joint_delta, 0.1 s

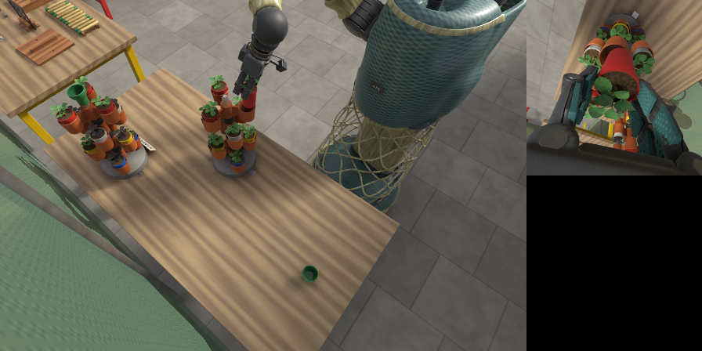R joints 141 39 56 115 109 88 -54, 649 -197 444, 16 -29 -94, 89 45 1, 53. Torso joints 580. Base. Camera 1063 400 1129, -32 -39 -86, -78 63 0

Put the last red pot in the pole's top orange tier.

R502510494503491502491498 B500500500
